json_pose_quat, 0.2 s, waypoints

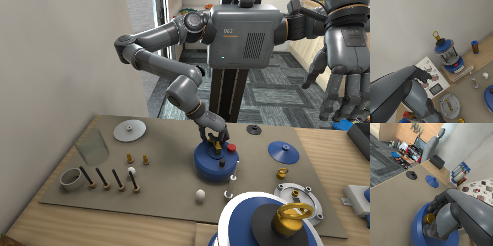R 497 -124 88, 1 0 -100, 6 100 0, 32, tips 16 22 124, 26 71 124, 6 71 125, -13 40 69. L 601 79 339, 0 0 -100, -100 0 0, 96, tips 17 13 122, 29 -106 123, 6 -107 125, -18 -107 121. Base. Camera 952 -176 562, -75 -7 -66, -8 100 -2
{"right": {"position": [0.497, -0.124, 0.088], "rotation": [0.003, 0.030, 1.000, 0.000], "gripper": 0.032, "thumb": [0.016, 0.022, 0.124], "index": [0.026, 0.071, 0.124], "middle": [0.006, 0.071, 0.125], "ring": [-0.013, 0.040, 0.069]}, "left": {"position": [0.601, 0.079, 0.339], "rotation": [0.000, 0.707, -0.707, 0.000], "gripper": 0.096, "thumb": [0.017, 0.013, 0.122], "index": [0.029, -0.106, 0.123], "middle": [0.006, -0.107, 0.125], "ring": [-0.018, -0.107, 0.121]}, "base": [0.000, 0.000, 0.000]}

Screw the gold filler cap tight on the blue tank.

{"right": {"position": [0.498, -0.123, 0.087], "rotation": [0.003, -0.011, 1.000, 0.000], "gripper": 0.033, "thumb": [0.017, 0.023, 0.124], "index": [0.025, 0.071, 0.124], "ring": [-0.013, 0.040, 0.071]}, "base": [0.000, 0.000, 0.001]}
